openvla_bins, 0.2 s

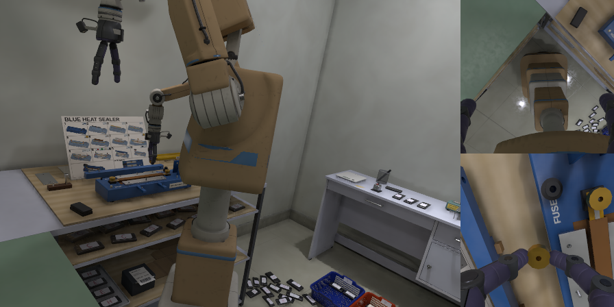R -379 33 1540, -15 96 25, 45 29 -84, 18, tips 0 -16 146, 0 18 146. L -337 -205 874, -15 96 25, 3 -25 97, 126, tips 0 75 146, 0 -74 147. Base. Camera 600, 15 -96 -25

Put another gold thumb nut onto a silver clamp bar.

124 130 118 139 58 109 6 128 128 128 128 128 128 128 128 128 128 128 128 255 128 128 128 128 128 128 128 128 128
